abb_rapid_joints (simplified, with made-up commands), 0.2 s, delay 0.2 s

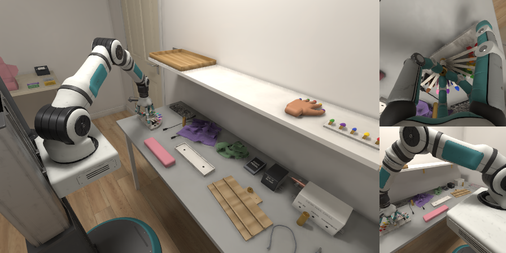R joints -39 59 74 0 47 43, 566 406 66, 0 0 -100, 100 -7 0, 12, tips 0 -14 133, 95 -31 143, 8 11 132, -9 12 133, -97 -32 142. Torso joints 749. Base. Camera 17 -599 745, 58 59 -57, 73 -68 4
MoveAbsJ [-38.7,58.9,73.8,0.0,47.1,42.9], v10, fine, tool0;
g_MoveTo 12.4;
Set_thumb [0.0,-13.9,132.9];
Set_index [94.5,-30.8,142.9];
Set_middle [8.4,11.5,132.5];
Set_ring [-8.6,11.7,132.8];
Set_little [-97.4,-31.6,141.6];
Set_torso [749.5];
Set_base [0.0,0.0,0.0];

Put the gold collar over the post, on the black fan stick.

MoveAbsJ [-38.7,60.0,73.2,0.0,46.6,42.9], v40, fine, tool0;
g_MoveTo 0.0;
Set_thumb [0.0,-11.1,131.5];
Set_index [95.2,-30.8,142.3];
Set_middle [6.4,10.0,130.8];
Set_ring [-6.5,8.8,130.8];
Set_little [-102.0,-33.0,137.9];
Set_base [-0.1,-0.2,0.0];
